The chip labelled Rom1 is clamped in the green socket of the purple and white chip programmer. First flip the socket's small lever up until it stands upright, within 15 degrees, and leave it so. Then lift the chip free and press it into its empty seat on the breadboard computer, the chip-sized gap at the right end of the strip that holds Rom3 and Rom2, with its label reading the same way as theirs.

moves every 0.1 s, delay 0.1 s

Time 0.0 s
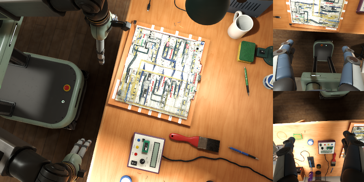C580 R452689222500600500521500598126t500425646i512574647m488574647e430636231 L475670322501600500479500402126t500575645i512426647m488426647e453620328

R500499500 L500499500
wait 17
Rt500501500i500499500m500499500 Lt500499500i500501500m500501500
R500500500500503499500t500512500i500488500m500488500 L500500499500503499500t500488500i500512500m500512500
R501501500500506498500 L501501497500506498500i500512500m500512500
R503502500499512496500t500510499i500490499m500490499 L502503494500513497500t500490500i500511500m500511500
R505503500499518495500t500507499i500490499m500490499 L502505491500518496500t500493500i500511500m500511500
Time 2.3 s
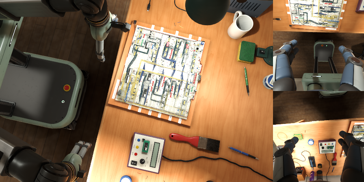C580 R452690221502600500528499596107t500437646i512561647m488561647e429636231 L475671321502600500472500404108t500563646i512438647m488438647e452620328

R507505500500522494500t500506500i500489500m500489500 L504508488500522494500t500494500i500511500m500511500
R508507499500523493500t500506500i500488500m500488500 L505510484500523494500t500494500i500511500m500511500
R510509498501523493500t500506500i500488498m500488498 L507513480500524494500t500494499i500511499m500511499
R512510498501523493500t500507500i500488494m500488494 L508515476500524494500t500493500i500511495m500511495
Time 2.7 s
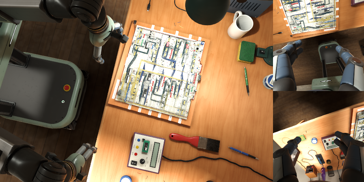C580 R455692221510600498552496585085t500445646i512547646m488547646e428639232 L477674316509600499448503415087t500555646i512452647m488452647e450624324

R515512498502523493500t500508500i500487488m500487488 L510517473501524493500t500492500i500512490m500512490
R517513498502523492500t500509499i500488486m500488486 L510519470501524493500t500491499i500513485m500513485
R517514498503523492500t500509495i500496493m500496493 L511520468501523493500t500491496i500511489m500511489
R517514498503523492500t500509491i500497495m500497495 L511520468502523493500t500491492i500510494m500510494
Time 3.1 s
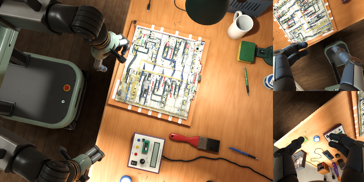C580 R461697220518598497573489568059t500455644i512532633m488532633e428643232 L481681306516599496426509433059t500545644i512469633m488469633e449630317

R517513498504522492500t500510488i500499498m500499498 L511520468502523493500t500491489i500509498m500509498
R517514498504522492500t500512490i500499499m500499499 L510520469502524493500t500488487i500513499m500513499
R517514498505522492500t500515497i500491497m500491497 L510520469503523492500t500490491i500506499m500506499
R517514498505522492500t500499500i500500499m500500499 L510520469503523492500t500492496i500505500m500505500
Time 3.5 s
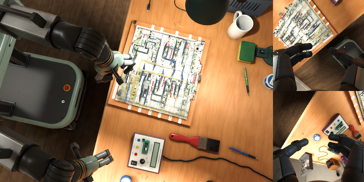C580 R467702220526597496587479545042t500470632i512529630m488529630e429648232 L485688295522597494412518457033t500531630i512481631m488481631e449636309

R516514498506522492500t500499498i500499499m500499499 L510520469504523492500t500494499i500503500m500503500
R516514498506522492500t500495498i500504501m500504501 L510520469504523493500t500495500i500503500m500503500
R516514498507522492500t500499497 L510521468504523492500t500492500
R516515498507522492500 L510521468504523492500t500494500
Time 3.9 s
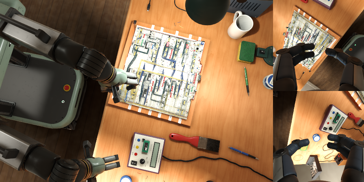C580 R473707219533594496593468519045t500468631i512530630m488530630e430654231 L489696284529595492405528483023t500523629i512483630m488483630e449643301

R516515498508522492500 L510521469504523492500t500495500
R516515498508521492500 L510520469505522492500t500499500i500501500m500501500
R516515498509521492500 L510521469505522492500t500495497i500505498m500505498
R516515498509521492500 L510521469506522491500t500498499i500502500m500502500
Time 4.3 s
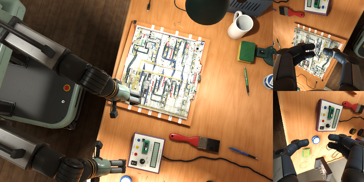C580 R479713218541591495591459491045t500468629i512531630m488531630e431659231 L493703273535593489408537511016t500518629i512485630m488485630e450651293

R516516498510521492500 L510522470506522491500t500494497i500504498m500504498
R515516498510520492500 L510522470506522491500t500500502i500498501m500498501
R515516498510520492500 L510522470506522491500t500501502i500497501m500497501
R515516498511520491500 L510522470507522491500
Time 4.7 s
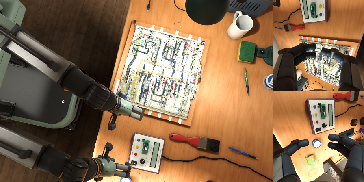C580 R485718217548588495581454464045t500468629i512531630m488531630e433666230 L496711262542590485418544537013t500516629i512486630m488486630e450659285

R514516498512520491500 L510522471507521490500
R514517498512519492500 L510523471508521490500
R513517498512519492500 L510523473508521490500
R512516499513519492500 L509523475508521491500
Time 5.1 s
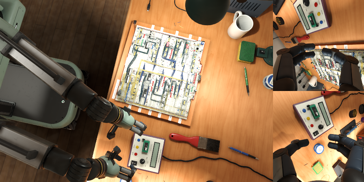C580 R490724216555583495565454440045t500468629i512531630m488531630e433673229 L500719252548586483436547561016t500517630i512484630m488484630e451667278

R510515499514519492500 L508521478508520490500
R508513499514518492500 L508520480508520490500
R507513499514518492500 L507518483509520490500
R506511500514518492500 L507517486509520490500
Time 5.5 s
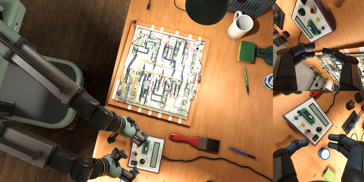C580 R493729216562579496545460420045t500468629i512531630m488531630e433680229 L503727245553582479459546578016t500517630i512484630m488484630e452675273

R505510500515517492500 L505515490509520489500
R503509500516517492500 L504514493509519489500
R502507500515515493500 L503511495509517490500
R501506500513513494500 L503509496508515491500
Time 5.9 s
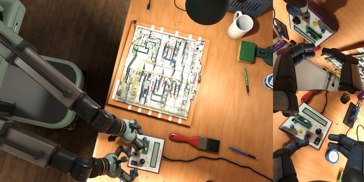C580 R495733216568573497525473407045t500468629i512531630m488531630e431685228 L505732241557578475484540590016t500517630i512484630m488484630e451682272

R501503500509509496500 L502506498506511493500
R501502500506506497500 L502503500504508495500
hold
R500500500502502499500
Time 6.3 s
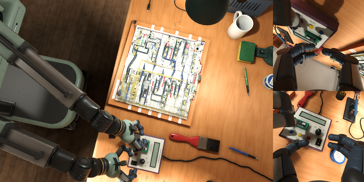C580 R495734216571571497515481403045t500468629i512531630m488531630e430687228 L506733241560576474497535593016t500517630i512484630m488484630e450685273

L500500500
R500499500500500500500
hold
hold
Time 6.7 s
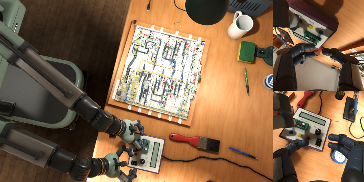C580 R495734215571571497515482403045t500468629i512531630m488531630e430688228 L506734241560576473497535594016t500517630i512484630m488484630e450685273

hold
hold
hold
R500498501 L499498501
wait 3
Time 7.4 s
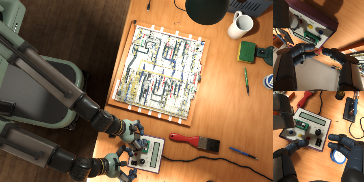C580 R495734216571571497515482403045t500468629i512531630m488531630e430687228 L506733241560576473497535594016t500517630i512484630m488484630e450685273

R499504500 L501503500
R499509499 L502507498
R499513499500501500500 L502512497
R499513499 L502515497
R499510499 L501514497
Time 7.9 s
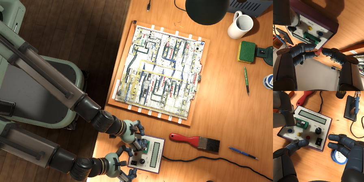C580 R495737215571571497514482403045t500468629i512531630m488531630e430690228 L506736240560576474497535594016t500517630i512484630m488484630e451688272

R499508500 L501512498
R500506500 L500509499
R500506500 L500506500t500494500i500505500m500505500
R500507501 L500503500
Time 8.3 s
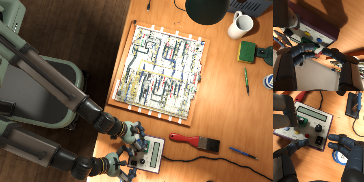C580 R495740215571571497514482403045t500468629i512531630m488531630e430693228 L507741239560576474497535594015t500517630i512484630m488484630e451691271

R500507501 L501502500i500505500m500505500
R500510500 Lt500496500i500505500m500505500
R500512500 Li500505500m500505500
Rt500498502 Lt500497500i500505500m500505500
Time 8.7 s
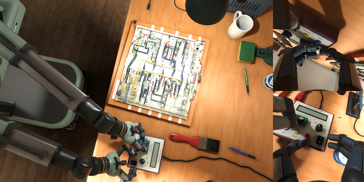C580 R495741215571570497514482403044t500470627i512531630m488531630e430694228 L507741239560576473497535594002t500510630i512490631m488490631e451692271

R499511499t500497503 Lt500496500i500505500m500505500
Rt500496504 Lt500500499i500501499m500501499
Rt500496505 Lt500498498i500502499m500501499
Rt500495505 Li500502498
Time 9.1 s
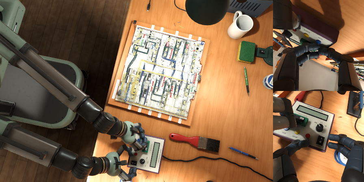C580 R495742216571570498513483402043t500470627i512531630m488531630e430694227 L507741239560576473497535593000t500508629i512493630m488495630e451692271

Rt500495506 Lt500497499i500503499m500502500
Rt500494506 Lm500502499
Lt500497498i500504498
Rt500493506 Lt500496498i500505498m500502499
Lm500502499
L501500499t500495497i500506497m500502499
R500512499t500492505 L501499499m500502499
L502496499i500507497
